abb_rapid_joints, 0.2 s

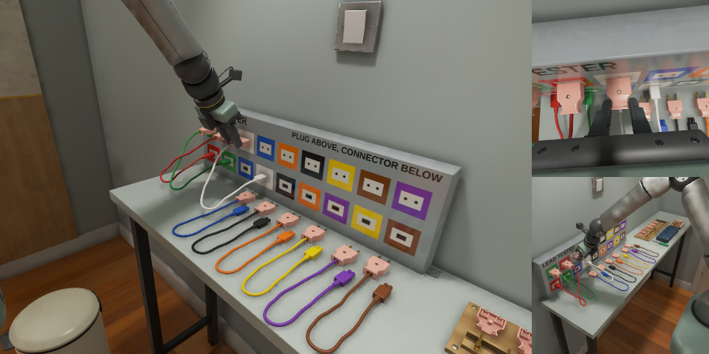R joints 14 33 27 104 -51 22 49, 658 58 148, 51 0 -86, 0 -100 0, 26. Torso joints 530. Camera 155 -543 403, 66 63 -41, 70 -71 4
MoveAbsJ [14.0,33.2,26.7,104.2,-51.2,21.7,49.4], vmax, fine, tool0;
g_MoveTo 25.7;
Set_torso [530.4];

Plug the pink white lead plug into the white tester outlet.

MoveAbsJ [14.2,33.0,26.8,104.6,-51.1,21.6,49.3], vmax, fine, tool0;
g_MoveTo 37.7;
